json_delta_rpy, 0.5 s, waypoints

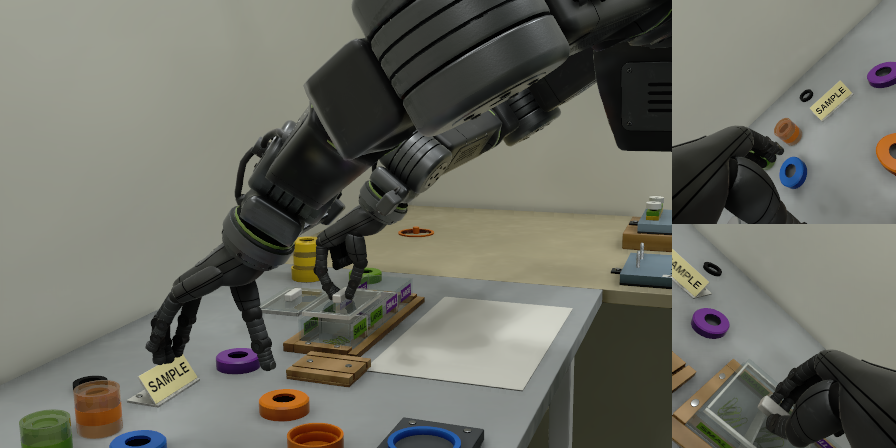R 466 -59 63, 0 2 -100, 100 -1 0, 7, tips 13 29 104, 20 49 105, 6 49 105, -8 35 48, -17 33 44. L 439 301 100, 0 0 -100, -100 0 0, 81, tips 13 10 103, 18 -89 104, 3 -90 105, -11 -90 102, -24 -88 86. Camera 16 1004 385, 39 -90 -20, -92 -39 -3

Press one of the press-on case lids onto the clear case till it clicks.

{"right": {"position": {"x": -0.7, "y": 0.8, "z": -8.3}, "rotation": {"roll": 0.3, "pitch": 0.0, "yaw": 0.0}, "grip": 0.00, "thumb": {"thumb_x": 1.9, "thumb_y": 14.9, "thumb_z": -5.0}, "index": {"index_x": -1.1, "index_y": -7.1, "index_z": -3.1}, "middle": {"middle_x": -0.7, "middle_y": -7.2, "middle_z": -3.2}, "ring": {"ring_x": -0.1, "ring_y": 0.1, "ring_z": -0.3}, "little": {"little_x": 0.5, "little_y": -0.1, "little_z": 0.3}}, "left": {"position": {"x": 0.0, "y": 0.1, "z": -0.1}, "rotation": {"roll": 0.1, "pitch": -0.1, "yaw": 0.0}}}
